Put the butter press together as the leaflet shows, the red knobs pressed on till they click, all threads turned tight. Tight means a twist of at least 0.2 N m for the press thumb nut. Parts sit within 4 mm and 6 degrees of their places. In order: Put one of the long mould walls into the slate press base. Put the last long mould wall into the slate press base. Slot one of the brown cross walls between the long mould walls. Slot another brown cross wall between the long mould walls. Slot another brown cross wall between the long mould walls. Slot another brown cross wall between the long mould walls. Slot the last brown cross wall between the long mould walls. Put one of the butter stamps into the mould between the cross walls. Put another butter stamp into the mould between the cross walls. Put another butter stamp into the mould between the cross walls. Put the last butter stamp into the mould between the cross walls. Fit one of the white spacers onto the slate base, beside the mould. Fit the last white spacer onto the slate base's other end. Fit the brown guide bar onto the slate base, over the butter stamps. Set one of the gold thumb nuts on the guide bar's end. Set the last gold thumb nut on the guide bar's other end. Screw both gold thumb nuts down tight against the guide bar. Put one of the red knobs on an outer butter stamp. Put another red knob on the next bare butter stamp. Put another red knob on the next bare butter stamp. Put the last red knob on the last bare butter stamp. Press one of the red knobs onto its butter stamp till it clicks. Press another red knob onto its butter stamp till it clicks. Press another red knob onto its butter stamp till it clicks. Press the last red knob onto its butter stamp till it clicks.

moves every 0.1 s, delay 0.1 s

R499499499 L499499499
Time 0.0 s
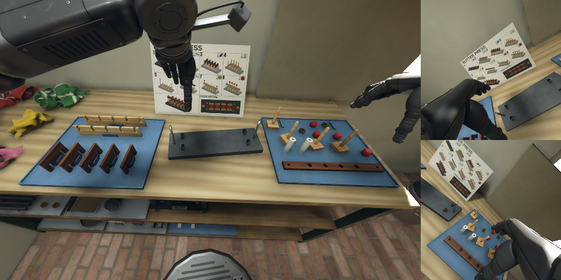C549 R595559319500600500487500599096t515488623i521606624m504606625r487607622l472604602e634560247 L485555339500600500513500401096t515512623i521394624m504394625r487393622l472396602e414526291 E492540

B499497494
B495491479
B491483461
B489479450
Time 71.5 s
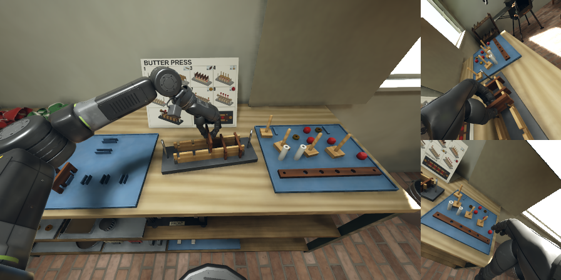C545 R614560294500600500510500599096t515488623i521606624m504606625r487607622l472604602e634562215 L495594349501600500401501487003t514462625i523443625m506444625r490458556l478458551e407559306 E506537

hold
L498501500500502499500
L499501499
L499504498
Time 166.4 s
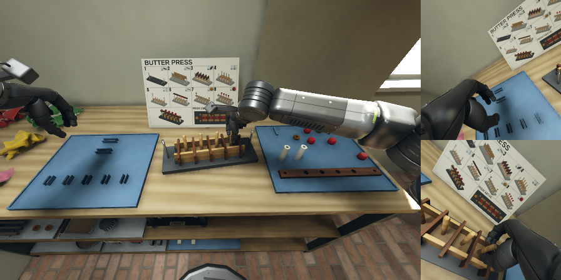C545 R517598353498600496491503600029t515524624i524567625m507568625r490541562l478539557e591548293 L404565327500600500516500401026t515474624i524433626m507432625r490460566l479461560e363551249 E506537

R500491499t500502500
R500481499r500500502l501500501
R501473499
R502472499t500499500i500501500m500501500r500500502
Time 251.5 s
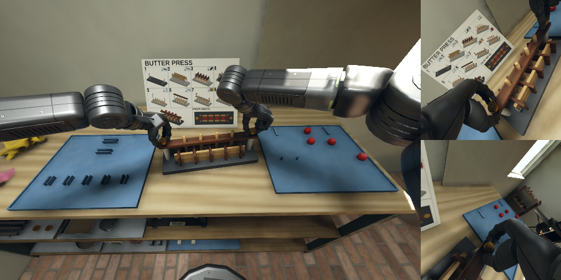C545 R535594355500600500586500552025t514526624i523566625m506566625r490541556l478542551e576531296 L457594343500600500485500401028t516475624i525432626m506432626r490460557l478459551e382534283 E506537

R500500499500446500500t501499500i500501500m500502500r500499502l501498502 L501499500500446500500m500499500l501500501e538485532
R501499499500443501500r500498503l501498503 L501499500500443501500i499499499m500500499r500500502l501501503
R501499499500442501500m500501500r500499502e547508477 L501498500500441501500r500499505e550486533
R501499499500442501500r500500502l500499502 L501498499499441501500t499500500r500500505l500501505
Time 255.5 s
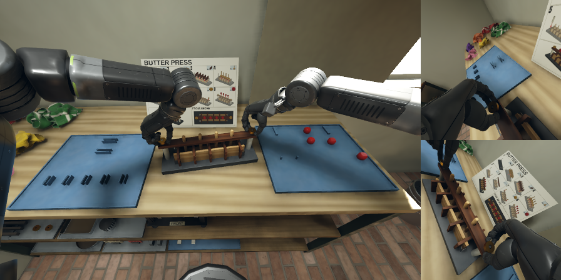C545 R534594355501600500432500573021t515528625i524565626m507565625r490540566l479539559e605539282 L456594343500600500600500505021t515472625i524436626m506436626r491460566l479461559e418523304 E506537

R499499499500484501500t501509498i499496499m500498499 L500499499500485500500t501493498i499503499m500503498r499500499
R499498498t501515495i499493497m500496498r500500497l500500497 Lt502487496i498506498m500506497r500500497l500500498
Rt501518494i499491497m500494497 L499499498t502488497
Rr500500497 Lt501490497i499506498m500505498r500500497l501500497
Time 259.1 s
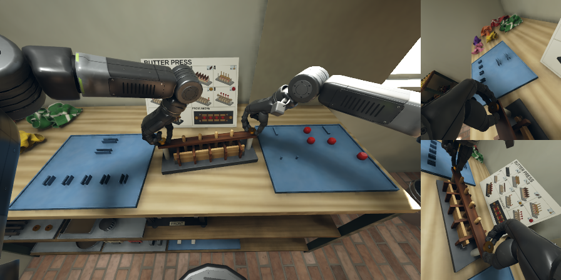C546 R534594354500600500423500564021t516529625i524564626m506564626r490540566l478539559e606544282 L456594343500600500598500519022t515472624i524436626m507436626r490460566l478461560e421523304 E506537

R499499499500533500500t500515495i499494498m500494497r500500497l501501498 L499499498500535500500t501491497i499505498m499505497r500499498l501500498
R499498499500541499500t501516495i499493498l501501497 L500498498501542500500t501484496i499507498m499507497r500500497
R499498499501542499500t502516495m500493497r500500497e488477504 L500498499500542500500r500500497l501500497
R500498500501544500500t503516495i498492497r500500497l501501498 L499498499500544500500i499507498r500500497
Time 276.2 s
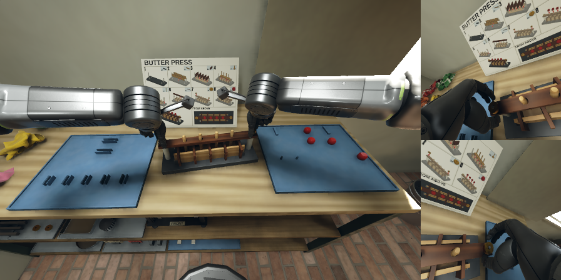C546 R534594355501600499524500597034t515522624i524571625m506571626r490540566l479539559e594531288 L457594343501600500559499419034t515478625i524429626m507428625r490459566l479461559e398529296 E506537

R501499499500450501500 L500498499500450501500e543489521
R501499499500452501500 L500499499499452501500e540488516
R500498500500456502500 L500498499499455501500e538484511
R501500499500458501500 L500499499499458500500e534489509
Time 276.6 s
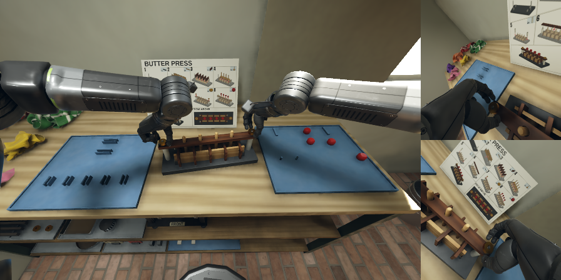C545 R534594355501600500464500593034t515522624i524571625m506571626r490540566l479539559e603535283 L456594343500600500594500467034t515478625i524429626m507428625r490459566l479461559e410526302 E506537

R500498500500459501500 L500498500500459500500e529490506
R500499500500461501500e500536506 L499499499500461500500e526493505
R499499500500474501500e498535507 L499499500500475500500
R501501500 L500499501500490500500
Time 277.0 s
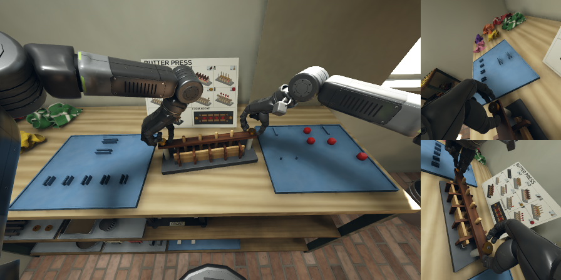C546 R534594355500600500419500559034t515522624i524571625m506571626r490540566l479539559e605548283 L456594343500600500597500524034t515478625i524429626m507428625r490459566l479461559e423521304 E506537

R500499500 L500499500500498500500
hold
R499499498500500500500
R500499499t500503500i500497500m500497500 Lt500497500i500503500m500502500
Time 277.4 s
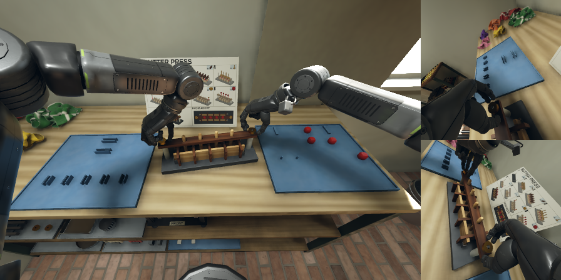C546 R535593355500600500418500558034t515522624i524571625m506571626r490540566l479539559e605548283 L456594343500600500597500526034t515478625i524429626m507428625r490459566l479461559e423521304 E506537

Rt500505500i500495500m500494500 Lt500494500i500506500m500505500
Rt500505500i500495500 Li500506500
Rt500505500i500494500m500494500 Lt500495500i500506500m500505500
Rt500505500i500494500m500494500 Lt500495500i500506500m500505500
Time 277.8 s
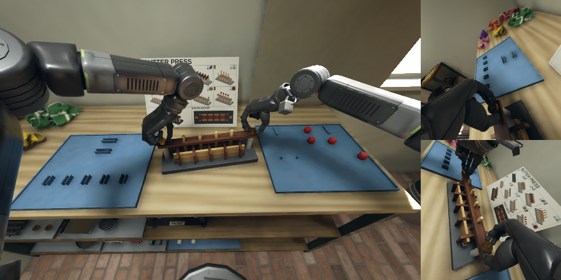C546 R535594355500600500418500558024t515527625i524566626m506566626r490540566l479539559e605548283 L456594343500600500597500526024t515472625i524435626m507433625r490459566l479461559e423522304 E506537

Rt500500499i500499500m500494500 Li500506500m500505500
Rt500503499i499498499m500498499 Lt500498499i500502499m500501499
Rt501508498i499496499m500497498r500500499l500500499 Lt500493497i499504498m500502498r500500499l500500499
Rt501511498i499494499m500496498r500500497l501500497 Lt501487496i499506498m499504498r500500497l500500497
Rm500496498 Lt501487496i499507498m499506498
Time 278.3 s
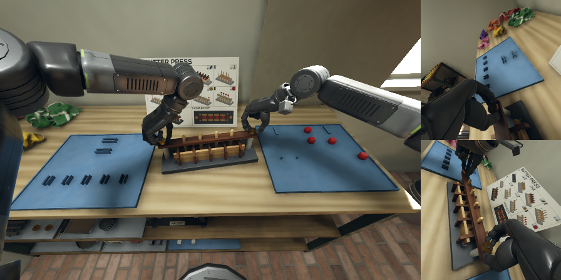C546 R535594355500600500418500558021t515528624i524564626m507563626r490540565l479539559e605548283 L456594343500600500597500526019t515471624i524437626m507435625r490459565l479461559e423522304 E506537

R500499499500502500500i499494498r500500497 L500498499500502500500r500500497l501500497
R500499499500515500500m499495498r500500497l501500497 L500498499500516500500r500500497l501499498
R500499499500531499500t501510497 L500498499500532500500l501499498e491490493
R500499499501542499500r500500497e501486497 L499498499500542500500t500488497i498507498r500500497l500500498
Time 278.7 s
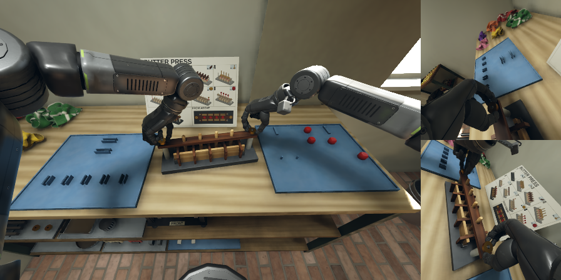C546 R535594355500600499427500568019t514528624i524564626m506562625r490540561l480539555e606545282 L457594343500600500599500512018t517470624i524437626m506436625r490460561l479460555e421520303 E506537

R499499499501545500500m500497499r500501497l500500498 L499498499500545500500
R499499499500547500500t502511497i498493498 L499499499500546500500t496488497r500499497l500500498
R499499500500551500500r500501498l500501498 L499499499500550500500e466496483
R499499500500555500500t503510498i499494499r499501498 L499499499500555499500t492488497r500499498l500499498
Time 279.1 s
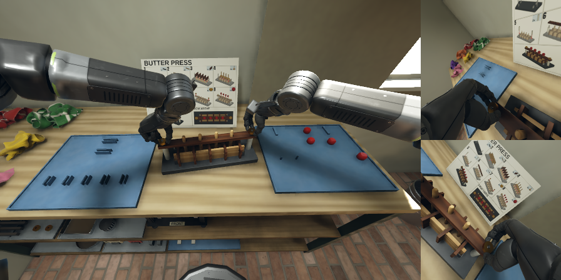C545 R535594355500600499482501598019t514529624i524564625m506561625r490541558l479539553e602541285 L456594344500600500587500450018t521470624i523438626m505436625r490459558l479460553e410517298 E506537

R500498500501558500500l500501499 L499499498500557500500
R498498500500559499500t505512497i499494498m500498499r500501499l500501499 L498499498500558499500t492489496i500505498m501505498r499499498
R497498500500558499500t507514497m500498499r500501499e449497525 L497499498500558499500e446527470
R497498500500556499500t509513497m500497499l500501499 L496499498501556500500t490492497m501507497r500499499l500499499
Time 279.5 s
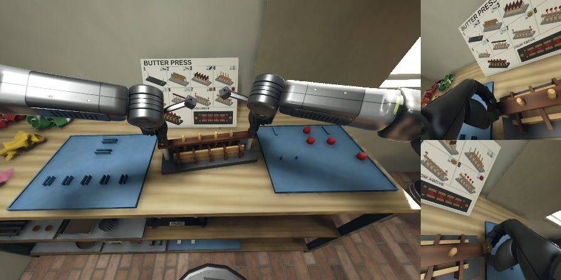C545 R535594355500600500559500581016t509529624i524561625m506559624r490542557l479540551e585540294 L457594344500600499524499403013t521466624i523441624m506436625r490458556l478459551e390523288 E506537

R497498501500552499500t511513497r500501499e453497515 L495499499501551500500
R497499501500546500500t513513497i499495499m500498499l500501500e455491511 L495499499500544499500t494493498i499503499m499506498r500499500
R498498502500541500500e457485507 L494499501500540499500
R498498502500532500500t513510498i499495499e466489504 L494499502500530499500i500502500
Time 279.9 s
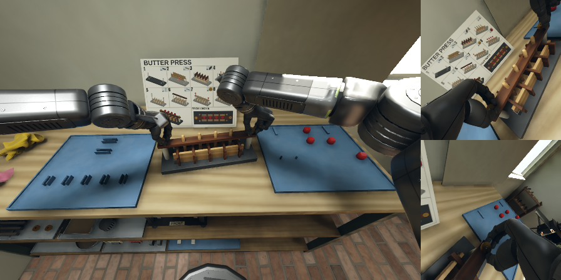C545 R535594355500600500597500525011t508533623i524561625m506556623r490543556l478542551e568536299 L458594343500600500456500410005t524460622i523444623m506436624r490457556l478458551e380530280 E506537

R498498503500517500500t508511498i499494499m500498500 L494499503500516499500m500506498
R499499502i499493498
R500499501500501501500 Lt491498499m500507498
Rt507510498i499493498m500498500 L496499501i499503499
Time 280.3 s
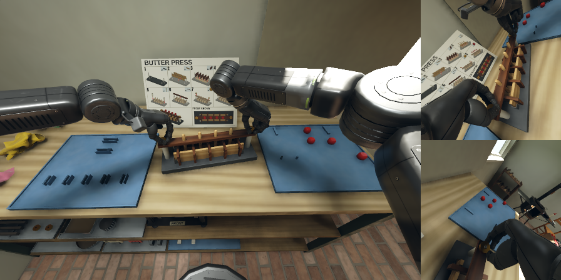C545 R535594355501600500600499504007t509535623i523561625m506555623r490543556l478542551e564535300 L458594343500600500437501422003t526458621i524444624m506437625r490457556l478458551e379532279 E506537

Ri499493498
Lt493498500
Rt507504499i500497499m500504501r500499502l500499501 Lt492503501i500498500m500502499r500501502l500501501
Rt507494501i500505500m500512502r500498506l500499503 Lt491512503i500490501m501496500r500502506l501502505
Rt507488501i500510500m500517502r500497506l501497506 Lt490518503i501486502m501492501l500501506
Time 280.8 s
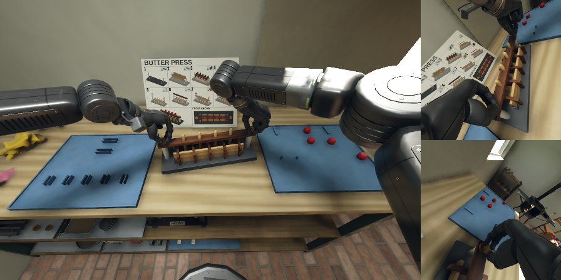C545 R535594355501600500600499503008t508535623i524561625m506555624r490542557l478541551e564535300 L458594343500600500437501422004t526459622i523443624m506437625r490458557l478459551e379532279 E506537

Rt507487501i500511500r500499507l501498507 Lt489517502i500488501m501492500r500501507l501502507
Rt508490501i500507500 Lt489512500
Rr500501503 Lt496505500i500497500m500498500r500501503
Rt500499500r500500502l500500501 Lt500501500
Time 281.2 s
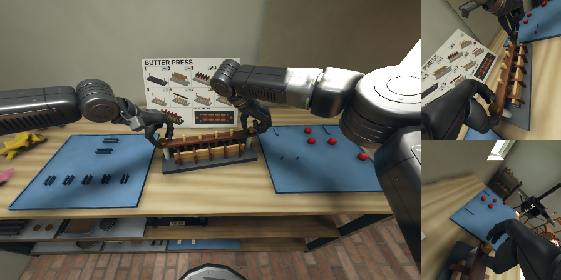C546 R535594355501600500600499503035t516521624i524571625m506571625r490540565l479539559e565535299 L457594343501600500438500422035t514479624i523430625m507429625r490460565l479461559e379532278 E506537

R501498498500497501500t499502500 L501498498500497500500t502498500r500500501
R501498499500483501500 L501499498500484501500e500505503
R501499499500467500500 L500500499500470501500e503508508
R502499499500456500500 L501499499500460500500
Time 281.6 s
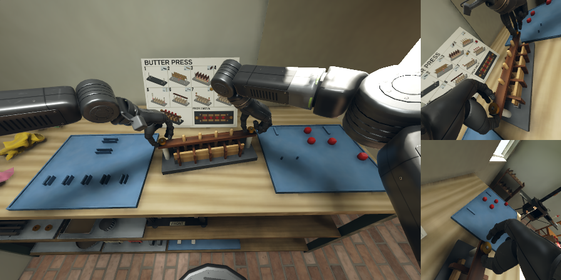C546 R535594355500600500599500512034t516522624i524572625m506571625r490540566l479539559e567534299 L457594343500600500445500417035t515478624i524429625m507429625r490460566l479461559e379532278 E506537

R501499499500452500500t499500500e538488486 L502498499500457500500
R501499499500450501500 L502499499500455500500
R501499498500449501500 L501499500500454501500
R501499499500449501500e543503481 L501499499500454501500e537486528
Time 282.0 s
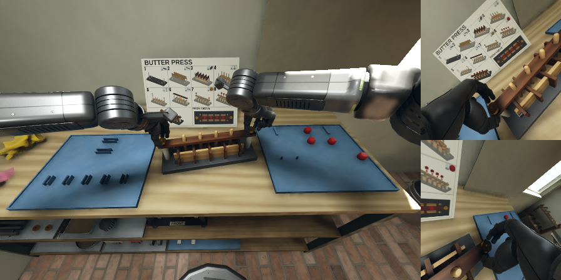C546 R535594355500600500564500577034t515522624i524572625m506571625r490540566l479539559e586530292 L457594343501600500509500400034t515478624i524429626m507429625r490460566l479461559e388530288 E506537

R500499499500449501500 L501499499500455501500
R500499499500450501500 L500498499500468501500
R501499499500450501500e531512483 L499499498500484501500i500502500m500501500
R500499499500453501500i500499500 L498499498t500496500i500505500m500505500
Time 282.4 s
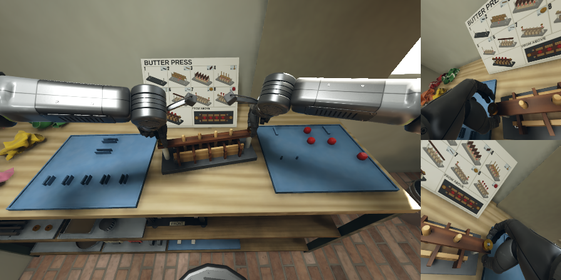C546 R535594355501600499498501600034t515522624i524572625m506571625r490540566l479539559e600534284 L456594343500600501557500418034t515478624i524429626m507429625r490460566l479461559e398527295 E506537

R500498499501456501500 Li500505500
R499498500501463501500 L499499499t500496500i500506500m500505500
R499499503500478501500i500498500 Lt500496500i500506500m500505500
R497499505m501500500 Lt500496500i500506500m500505500
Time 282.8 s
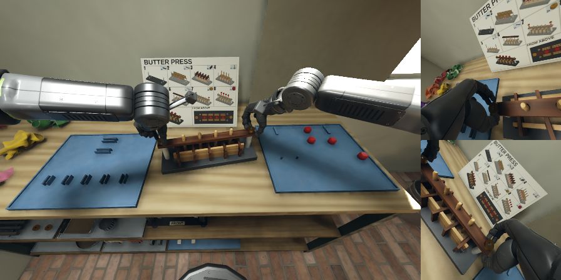C546 R535593355501600501448500585034t515522624i524572625m506571625r490540566l479539559e605538281 L456593343500600501558501419025t515474624i524434626m507434625r490460566l479461559e398527295 E506537

Lt500501500i500506500m500505500
Ri500501500 Lt500498499i500503499m500501499
Rt500501500i500499500m500499500 Lt501484496i498508497m499506497r500500498l500499499
Rt500505500i500495500m500495500 Lt503471490i497513495m499511495r500500497l501500497
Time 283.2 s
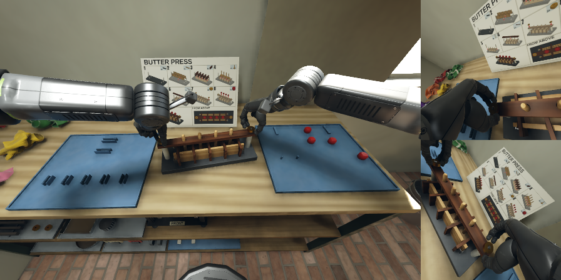C546 R534593356500600500442500581034t515522624i524571625m507571625r490540566l479539559e605539282 L456593343500600501558501419021t515474624i524438626m507437625r490460566l479461559e398527295 E506537

Lt504466486i497516493m499514493
Rt500505500i500495500m500495500 Lt504469488m499513494r500500497l501500497
Rt500505500i500495500m500495500 Lt504476492i498514495m500510496r500500497
Rt500504500i500495500m500495500 Lt504478493l500500498
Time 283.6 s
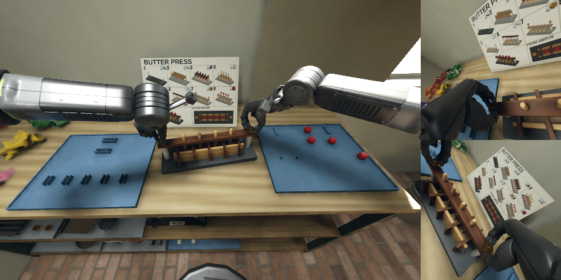C546 R534593356500600500442500581022t515528625i524565626m507565626r490540566l479539559e604539282 L456594343500600500558501419017t514471624i524438625m506439624r490460562l479461556e398527295 E506537

Rt500502499i500498499m500499499 Lt504477492r500500497l500500498
Rt501515496i499493498m499493497r500500498l500501499 Ll500500498
Rt503527490i498488495m499488494r500500497l501500497
Rt504533486i497484494m499484493 Lr500499498l500499498
Rr500500497l501501497
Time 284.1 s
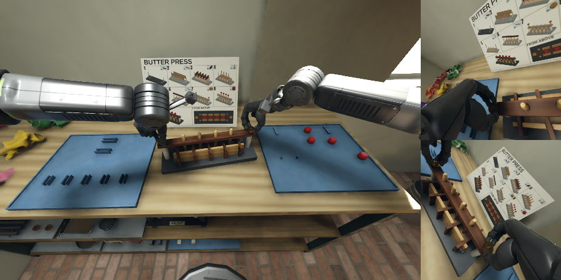C546 R534594356500600500442500581017t515531624i524563625m506563625r491540564l479539557e604539282 L456594343500600500558501419018t514471624i524438625m507438625r490460559l479460553e398527295 E506537

Ri497484494m499484493r500500497l501500497
Rl500500498 Lr499499499l500499499
Rr500500497l500500498 L500499499500506500500
Ri497483494l500500498 L500499499500513500500
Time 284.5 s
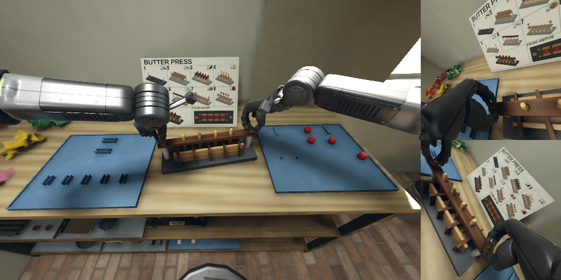C546 R534594356500600500442500581016t515531624i524563625m505562625r491540561l479539554e605539282 L456594343500600500558501418018t514471624i524438625m507438625r490459557l478459551e398527295 E506537

Rt503531486m501486494r499500497l500501498 L500499499500518500500r500499499l500499499e486500490
L501499499500520500500
L501499499500520500500t501474491i498516495m499510496r500499499
Rr500501499l500501499 L501499499500518499500t500471489i498518494m499510496
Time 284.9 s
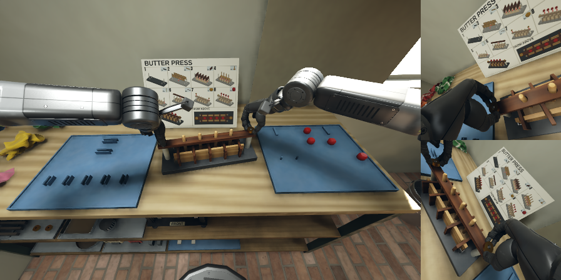C545 R534594357500600500442500581017t515531624i524563625m506562625r490540558l479540552e605540283 L456594343499600500533500406017t519471624i524437626m506440624r490458556l478458551e392528291 E506537

L501499499500517499500t499468487i497520493m499511495
L501499499500516500500i496519492m500512494r500499500
Rr500502499l500501499 L501499499500515500500
L501498499500514500500t496470487
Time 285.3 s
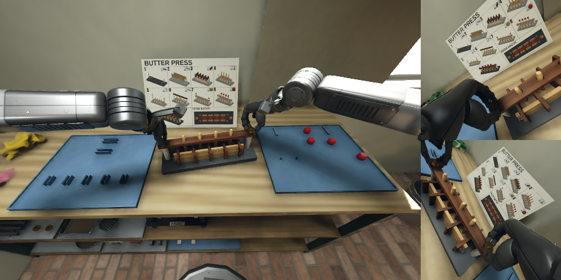C545 R534594357500600500442500581017t515531624i524563625m506562625r490541557l478541551e605540283 L456594343500600500511500401015t521469624i525438626m505441624r490457556l478458550e387531287 E506537

L501498499500512500500
L501498499501511500500
L501498499501509499500
L501498499500507499500t493470487m501511495
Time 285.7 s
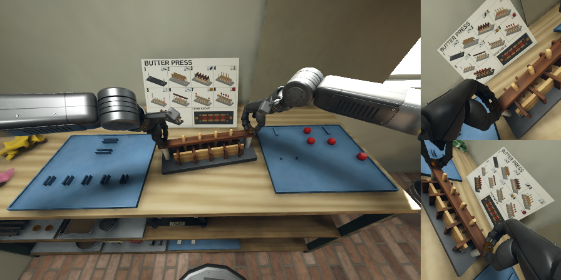C545 R534594357500600500442500581017t515531624i524563625m506562625r490542556l478542551e605540283 L456594343500600501496501400014t521469624i525438626m505441624r490457556l478458550e384533284 E506537

L501498499500504500500
L502498499500502500500
hold
Lt492470487
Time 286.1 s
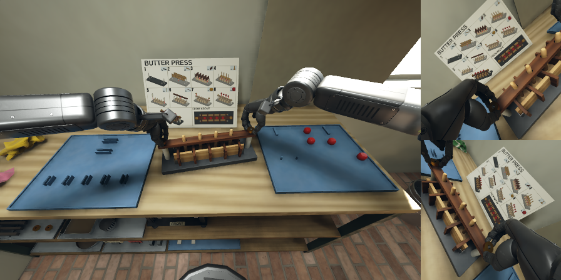C545 R534594357500600500442500581017t515531624i524563625m506562625r490542556l478542551e605540283 L456594343500600500493500400015t520469624i525438626m505441624r490457556l478458550e383533284 E506537

hold
Lt496480493i497513495m500507497
Rt502532487r500501499 Lt499495499i499503499m500502499
Lt501501500i500499500m500499500
Lt500501500i500499500
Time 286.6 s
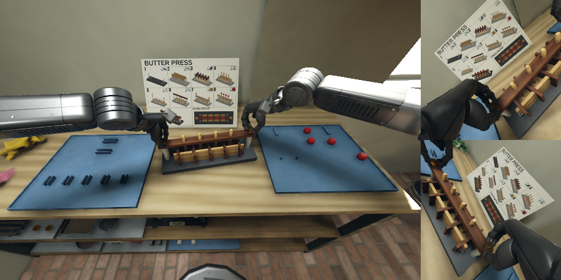C545 R534594357500600500442500581017t515530624i524563625m506562625r490543556l478542551e605540283 L456594343500600500493500400017t521471624i525436626m504440625r490457556l478458550e383533284 E506537

Lt500501500i500498500m500498500
R500499499 L501499499t500502500i500498500m500498500
Lt498506500i500493500m501492500r500501502l500501501
Lt496508500i499493500m501490500r500500504l501502505
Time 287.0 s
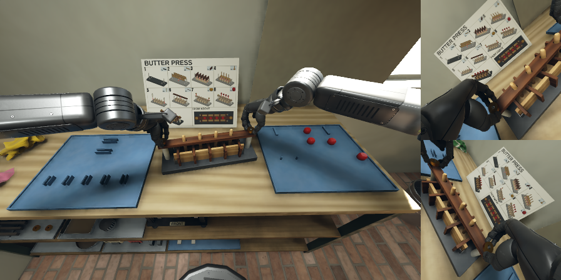C545 R534594357500600500442500581017t515530624i524562625m506562625r490543556l478542551e605540283 L456594343500600500492501400022t521473624i525434626m504437625r490457556l478458550e383533284 E506537

Lt496504500m502491500r500501504l500501504
Lt497501500i499499499m501496500r500503504l501502504
L500499499500494500500t498499500m501500500r500503504l500501504e506495504
L500499499500477500500r500501504l501501504
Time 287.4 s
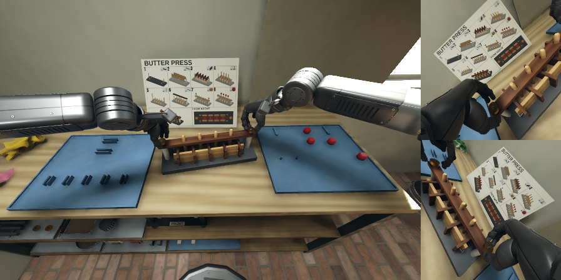C545 R534594357500600500442500581017t515531624i524563625m506562625r490543556l478542551e605540283 L456594343500600500495500400035t516478624i524429625m506428625r490460562l478461556e383532284 E506537

L501499499500460500500r500499503e530486524
L501499500500452500500r500500502
L501498500500456501500r500500502l500500501
L500498499500473501500
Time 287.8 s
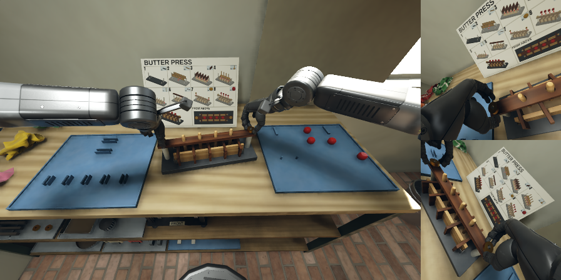C546 R534594357500600500442500581017t515531624i524563625m506562625r490543556l478542551e604539283 L456594343501600500545500411034t516478624i524429625m507429625r490460565l479461559e392528291 E506537

L499499498
hold
Rt501532486m500487494
Lt499496500i500503500m500503500
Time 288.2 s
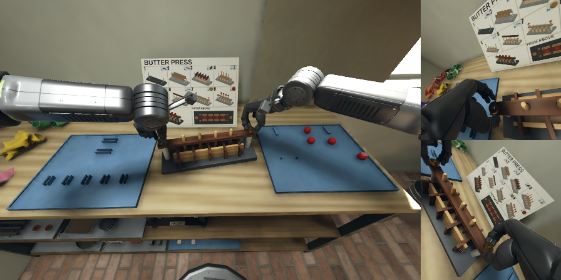C546 R534594357500600500442500581017t515531624i524563625m506562625r490543556l478542551e605539283 L456594343500600500558500419034t516478624i524429625m507429625r490460566l479461559e398528295 E506537

Lt499495500i500504500m500504500
Lm500504500
Lt500496500i500504500m500504500
Lt500496500i500504500m500504500
Lt500501500m500504500
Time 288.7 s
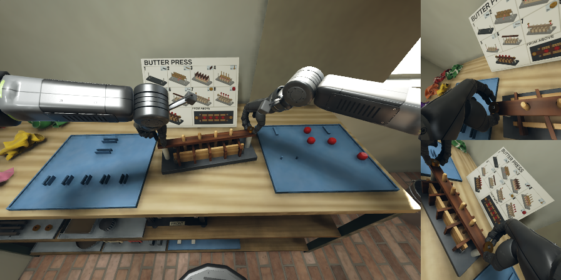C546 R534594357500600500442500582017t515531624i524563625m506562625r490543556l478542551e604539283 L456594343500600500558500419024t515473625i524434625m507434625r490460566l479461559e398528295 E506537

Li500504501m500504501
L500499499i500499500m500504500
Lt501490498i499503499m500503499r500500499e502497500
Lt502477493i498508496m499508495r500500497l500499498
Lt504467487i498515495m499514493l501500497
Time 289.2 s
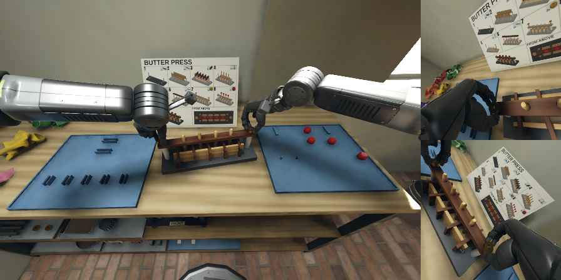C546 R534594357500600500442500582017t515531624i524563625m506562625r490543556l478542551e605539282 L456594343500600500558500419021t515472624i524436625m507437625r490460566l479461559e398527295 E506537

Lt504468487i498515495m499515493r500500497l501499497
Li498515495m499515493r500500497l501499498
Lt504469487r500500497l501500498
R500499499500502500500 Lr500500497l500500498
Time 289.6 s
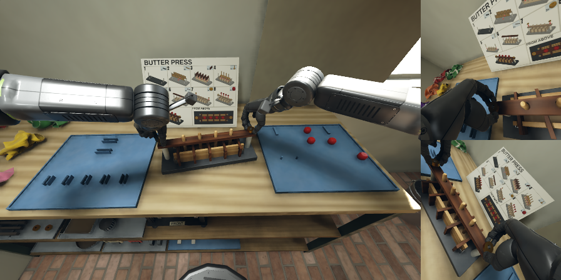C546 R534594357500600500442500582017t515531624i524563625m506562625r490543556l478542551e604539283 L456594343500600500558500418018t514470624i524437625m506438625r490460562l479460556e398527295 E506537

R500499499500509500500 Lr500500497l500500498
R500499499500515500500e495488501
R500499500500519500500 Li497515494r500499497l500499498
R501499500500520500500 Lt504474490i497513495m500512494l500499498
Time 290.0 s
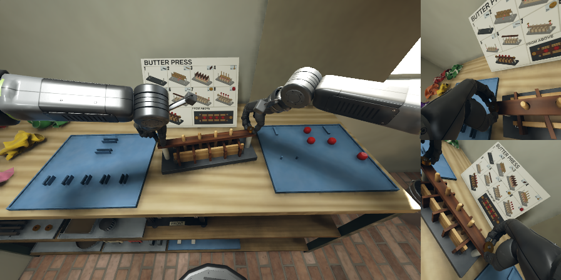C545 R534594356500600500454500589017t512531624i524562625m506563625r490543556l478542551e603536283 L456594343500600500558500418017t514470624i524437625m505438625r490460559l479460554e398527295 E506537

R501499500500519500500 Lt504478492i497511496m501510496
R502499500500518500500t508531487m499484493 Lt505474490i498513495m500511495r499499499l500499499
R502498500500517499500 Lt505470488i498515495m500512494l500499499
R502498500500515499500t512531487 Lt505468487m499514494r500499499
